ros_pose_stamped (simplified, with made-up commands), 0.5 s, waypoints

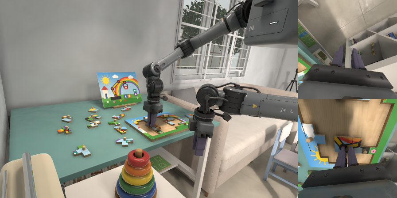R 463 -150 31, 0 0 -100, -81 59 0, 11. L 290 135 72, 0 0 -100, 0 100 0, 28. Base. Camera 482 690 408, 1 -96 -27, -100 -3 8
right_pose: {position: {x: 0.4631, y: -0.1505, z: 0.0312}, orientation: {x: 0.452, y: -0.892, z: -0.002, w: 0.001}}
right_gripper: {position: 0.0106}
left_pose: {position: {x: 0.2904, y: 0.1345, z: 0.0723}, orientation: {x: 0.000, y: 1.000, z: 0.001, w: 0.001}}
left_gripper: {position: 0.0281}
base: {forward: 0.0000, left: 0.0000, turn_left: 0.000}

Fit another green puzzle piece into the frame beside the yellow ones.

right_pose: {position: {x: 0.4631, y: -0.1504, z: 0.0332}, orientation: {x: 0.452, y: -0.892, z: -0.002, w: 0.001}}
right_gripper: {position: 0.0276}
left_pose: {position: {x: 0.2903, y: 0.1344, z: 0.0726}, orientation: {x: 0.000, y: 1.000, z: 0.001, w: 0.001}}
base: {forward: 0.0000, left: 0.0002, turn_left: 0.000}
